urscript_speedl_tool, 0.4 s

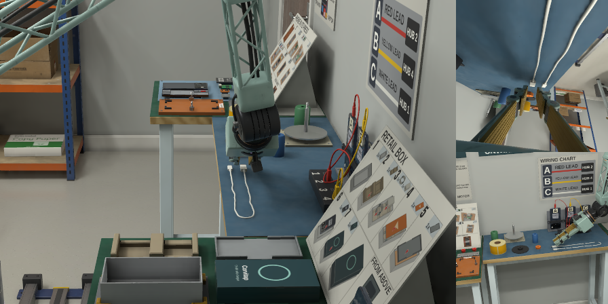R 59 694 1839, -5 57 82, -100 0 -6, 26. Camera 738, 1 35 94, 100 -2 0

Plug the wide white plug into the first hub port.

speedl(in_tool([0.021, 0.000, 0.025, 0.00, 0.01, 0.01]), a=5)
rq_move(217)
